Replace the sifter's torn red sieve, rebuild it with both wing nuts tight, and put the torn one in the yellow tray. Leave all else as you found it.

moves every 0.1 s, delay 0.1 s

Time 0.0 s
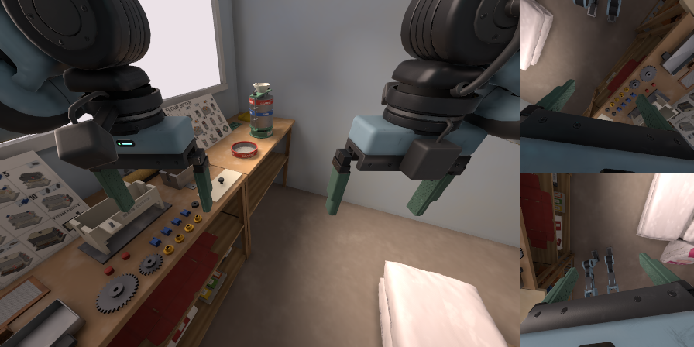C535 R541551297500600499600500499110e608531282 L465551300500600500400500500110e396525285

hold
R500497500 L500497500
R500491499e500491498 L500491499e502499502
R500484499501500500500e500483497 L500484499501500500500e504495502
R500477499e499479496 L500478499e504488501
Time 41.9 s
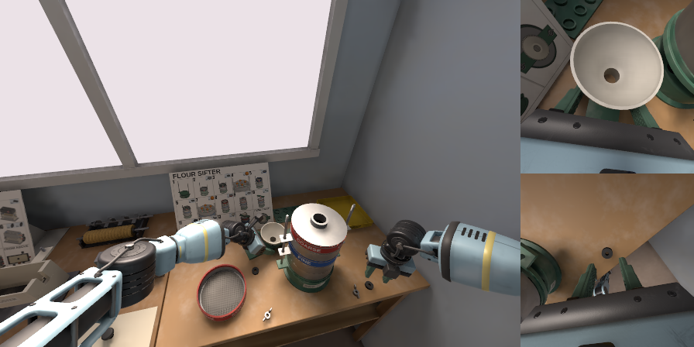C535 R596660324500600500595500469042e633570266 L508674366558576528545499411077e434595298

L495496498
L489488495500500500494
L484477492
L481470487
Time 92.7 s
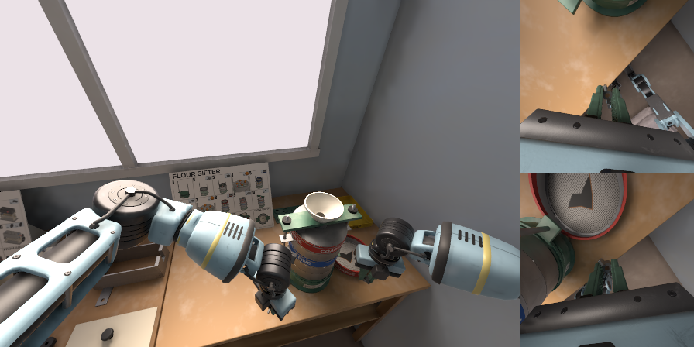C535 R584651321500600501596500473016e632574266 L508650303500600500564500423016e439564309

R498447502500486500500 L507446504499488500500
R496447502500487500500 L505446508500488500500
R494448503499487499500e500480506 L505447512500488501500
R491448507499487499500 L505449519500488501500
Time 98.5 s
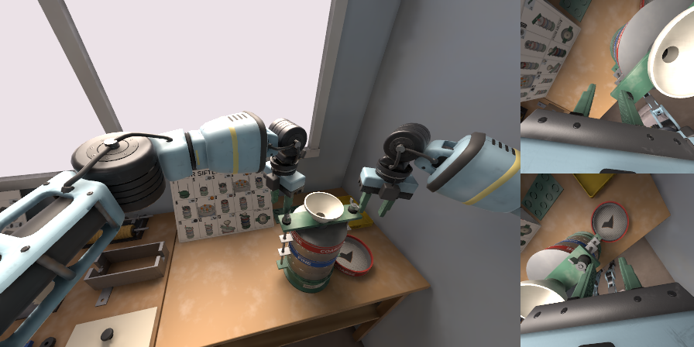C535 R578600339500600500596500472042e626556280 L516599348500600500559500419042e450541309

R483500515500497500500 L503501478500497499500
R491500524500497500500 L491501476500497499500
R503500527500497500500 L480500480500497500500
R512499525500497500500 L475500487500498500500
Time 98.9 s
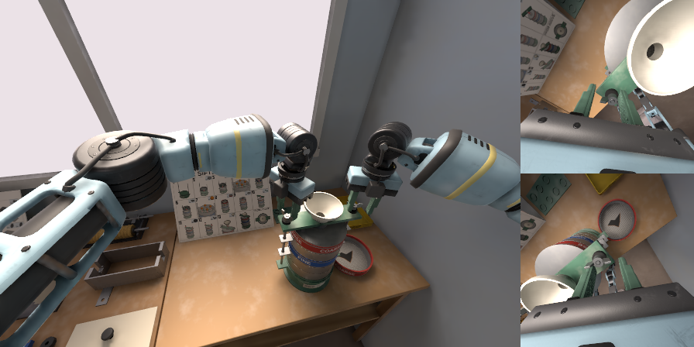C535 R572600344500600499597500476042e620555286 L518599341500600500563500422042e448540309

R520499514500497500500 L476500502499497500500
R523500501501497500500 L482500514499497500500
R519501487501498500500 L494500522500497501500
R511501477500498500500 L507500524500497501500
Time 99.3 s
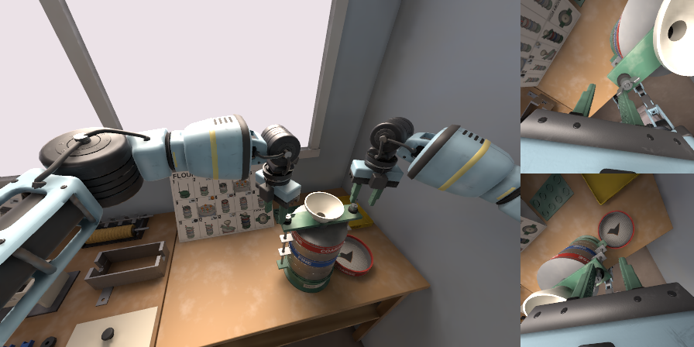C535 R577600351500600499598500481042e620555286 L510599339501600500566500425042e439539310

R500501474500497500500 L518501519500497500500
R490501476500497500500 L523501512500497500500
R481501486499496500500 L523500499500497500500
R477500499499497500500 L519500486501497500500
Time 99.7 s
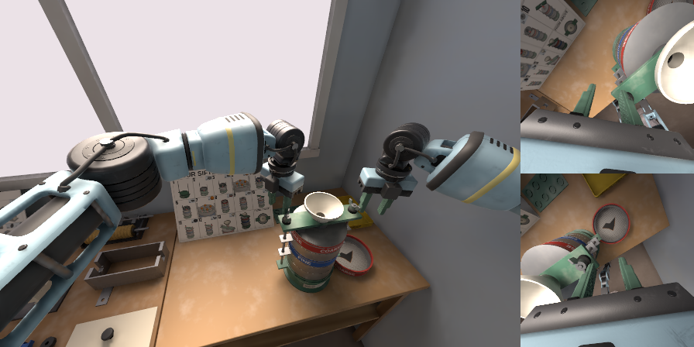C535 R579600341500600501599500485042e626555280 L515599348500600499569500428042e449541309

R480500513499497500500 L507500478501497499500
R488500522500497500500 L494500475500497499500
R499500527500497500500 L482500479500497500500
R508500526501497500500 L477500485500497500500
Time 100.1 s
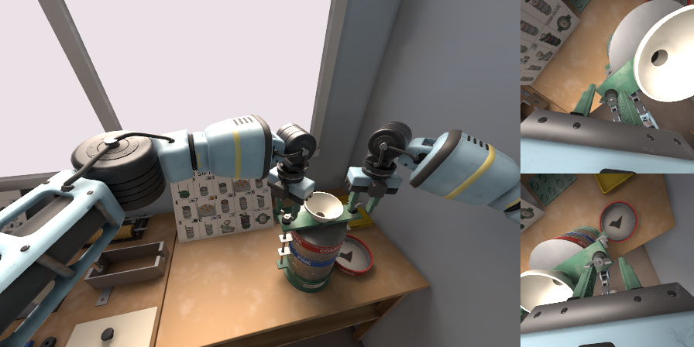C535 R572600345500600499599500489042e620556286 L518599340500600500572500431042e447540309

R518500517501497500500 L476500499499497500500
R523500504500497500500 L480500511499498500500
R521500490500497500500 L491500520500497501500
R513500479500497500500 L503500525500497501500
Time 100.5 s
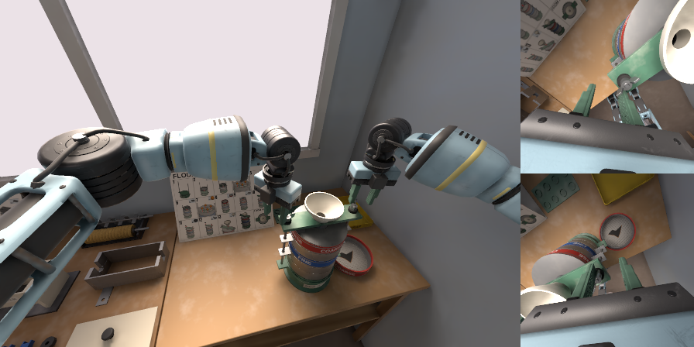C535 R578600351500600500600500494042e619555287 L509599339501600500575499434042e438539310

R503501474500497500500 L515500522500497500500
R494501474 L521501515500497500500
R484501483499497500500 L523501501500497500500
R477500495499496500500 L520500489500497500500
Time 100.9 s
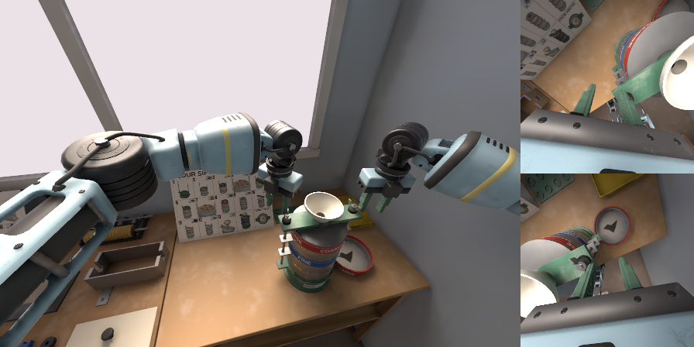C535 R580600343500600500600500497042e625556281 L512599347500600500578500437042e447541309

R479500510500496500500 L510500480501497500500
R484500519500497500500 L500500475
R489501515 L498501480500499499500
R491501507 L502501489
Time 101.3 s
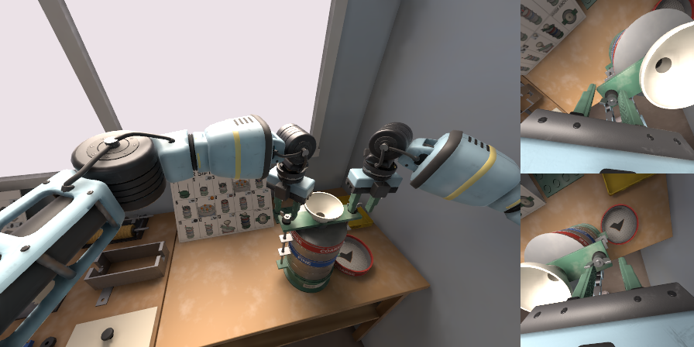C535 R572600345500600499600500503042e620556286 L518600341500600501580501441042e448540309

L503501496499499500500
hold
hold
R500500500500500500460 L500500500500501500460
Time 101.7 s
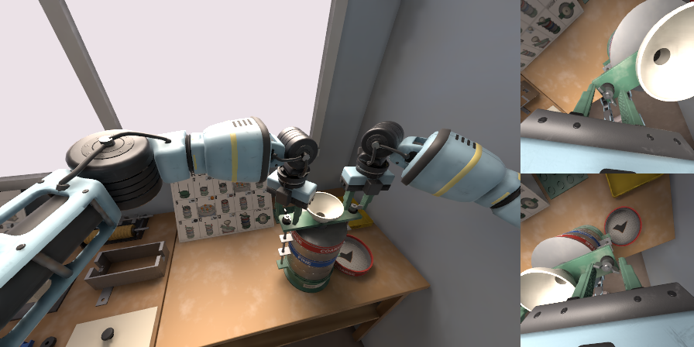C535 R570601346500600500600500503042e618556288 L518600338500600500581500441042e447540309

R499500500500500500460 L500500500500501500460
R500500500500500500463 L500500500500500500464
hold
hold
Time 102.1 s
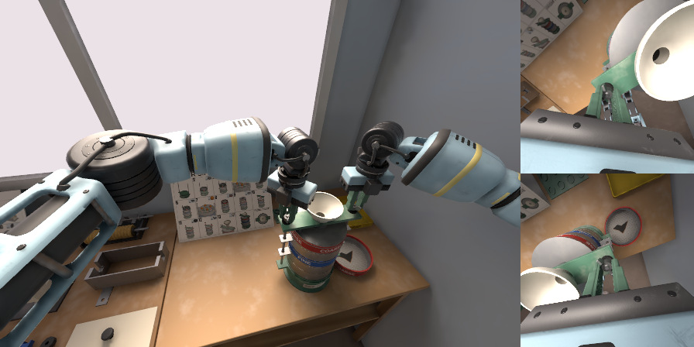C535 R570601346500600500600500503018e618556288 L519600338500600500581500441018e447540309

hold
R501500500500503500500 L499500501500503500500
R501500500500519500500 L499500501500519500500
R501500500500537500500e501497500 L499500501500536500500
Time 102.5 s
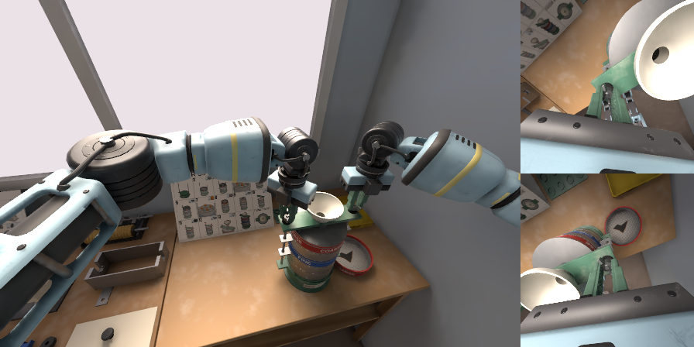C535 R570601346500600500600500498016e618556288 L519600338500600500578500437016e447540309

R501500500500543500500 L499500501500543500500
R501500500500541500500 L499500501500541500500
R501500500500531500500 L499500501500531500500
R501500500500521500500 L499500501500521500500
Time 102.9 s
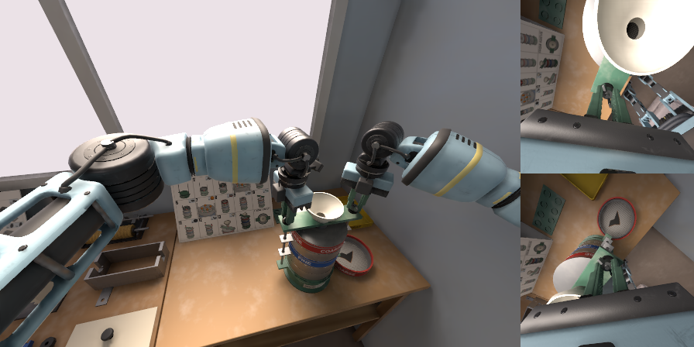C535 R569601346500600500583500444016e618556288 L519600337500600500531500405016e447541309

R501500500500512500500 L499500501500511500500
L499500501500505500500
hold
hold
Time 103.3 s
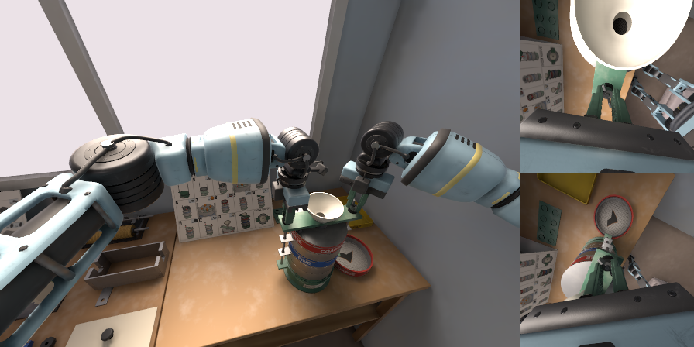C535 R569601346500600500574500433016e618556288 L519600337500600500518500402016e447542309

L499500501500521500500
L499500501500543500500
R502500500500503500500 L499500501500553500500
R502500500500508500500 L499500501500555500500
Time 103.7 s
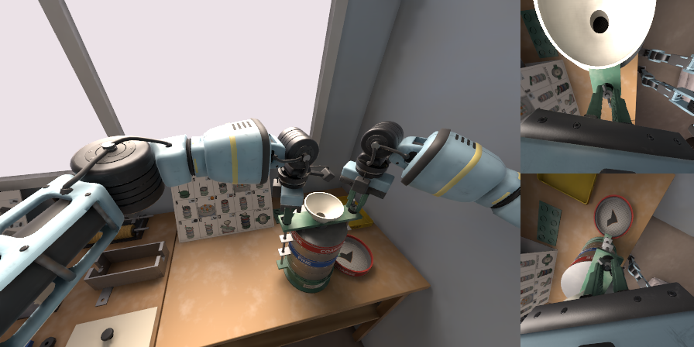C535 R569601346500600500574500433016e618556288 L519600337500600500478500402016e447542309

R502500500500524500500 L499500502500556500500
R502500500500542500500 L499500502500557500500
R502500500500553501500 L499500502500556500500
R502500499500556501500 L499500502500556500500
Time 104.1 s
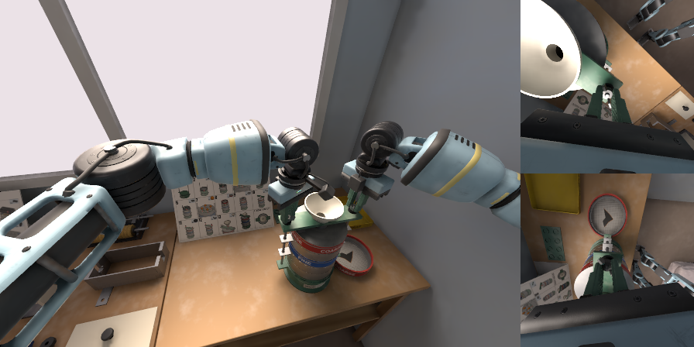C535 R569601346500600500540500408016e618556288 L519600337500600500414500449016e447544309

R502500499500557500500 L499499502500557500500
R502500499499557500500 L499499502500556500500
R502500499499557500500 L499499502500549500500
R502500498499557500500e500498499 L500499502500542500500
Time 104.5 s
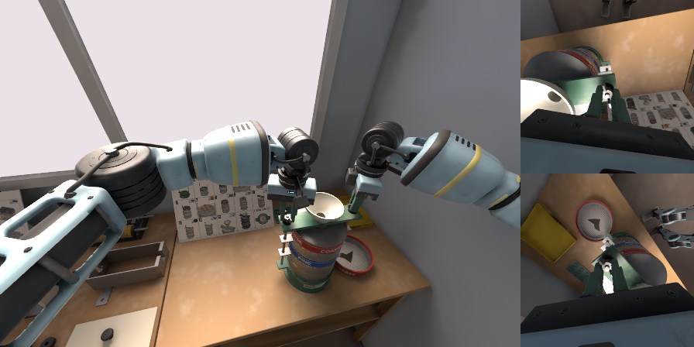C535 R569601346500600500470500405016e618557288 L519600337500600500402500517016e447545309

R502500498499557500500 L500499502500533500500
R502500498499557500500 L500499502500526500500
R501500498499553500500 L500499502500518499500
R501500498499547500500 L500499502500511499500
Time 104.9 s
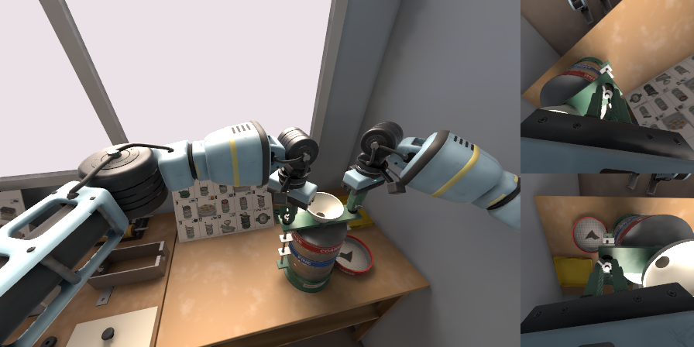C535 R570601347500600500406500465016e618558288 L519600338499600499423500564016e448546310

R501500498499536500500 L500499502501506500500
R501500498499524500500
R501500498499513500500
hold
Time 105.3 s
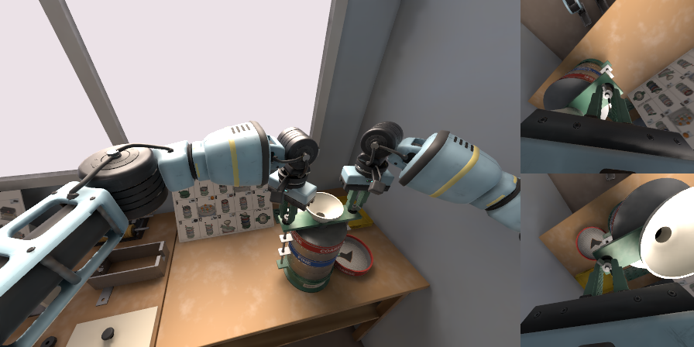C535 R570601347500600500400500508016e618558288 L519600338500600499427500568016e447546310

hold
R500500500500500500500 L500500500500500500500
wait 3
R500500500500500500526 L500500500500500500526
hold
hold
